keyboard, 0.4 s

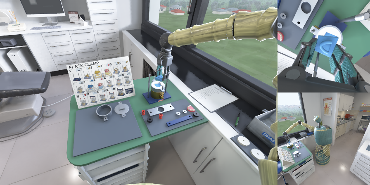R 160 464 729, 0 100 0, -63 0 78, 45. Base. Head -5 40. Camera 656, 0 64 76, 100 0 0

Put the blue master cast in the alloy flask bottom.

> a7 f41 w5 e13 x10
